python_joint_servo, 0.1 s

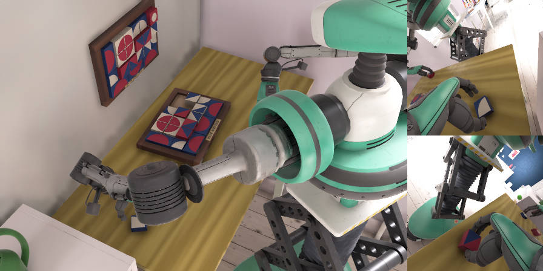R joints 67 36 -79 95 104 -85 -90, 366 -61 33, -1 0 -100, -82 58 1, 41, tips 15 17 125, 24 73 126, 6 73 125, -10 40 66, -22 39 60. L joints 38 101 -65 94 129 -81 -134, 250 488 46, 0 0 -100, 43 90 0, 57, tips 15 -11 125, 24 -82 125, 6 -83 126, -10 -40 66, -21 -39 60. Torso joints 265. Base. Camera -404 698 1045, 59 -37 -72, -53 -85 1
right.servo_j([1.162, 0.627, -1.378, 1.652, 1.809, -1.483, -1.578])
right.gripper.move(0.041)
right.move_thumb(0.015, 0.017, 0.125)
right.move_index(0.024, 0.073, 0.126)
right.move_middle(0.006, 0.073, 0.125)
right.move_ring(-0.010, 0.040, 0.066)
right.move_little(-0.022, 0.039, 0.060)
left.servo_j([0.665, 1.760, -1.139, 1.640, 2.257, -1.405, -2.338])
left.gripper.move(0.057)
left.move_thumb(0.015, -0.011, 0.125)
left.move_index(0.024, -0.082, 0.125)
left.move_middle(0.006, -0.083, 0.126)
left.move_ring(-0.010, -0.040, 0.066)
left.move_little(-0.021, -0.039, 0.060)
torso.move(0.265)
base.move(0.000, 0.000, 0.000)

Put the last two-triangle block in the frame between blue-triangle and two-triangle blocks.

right.servo_j([1.163, 0.627, -1.377, 1.652, 1.808, -1.483, -1.577])
right.gripper.move(0.026)
right.move_thumb(0.015, 0.022, 0.124)
right.move_index(0.024, 0.070, 0.126)
right.move_middle(0.006, 0.072, 0.124)
left.move_thumb(0.015, -0.010, 0.125)
left.move_index(0.024, -0.083, 0.125)
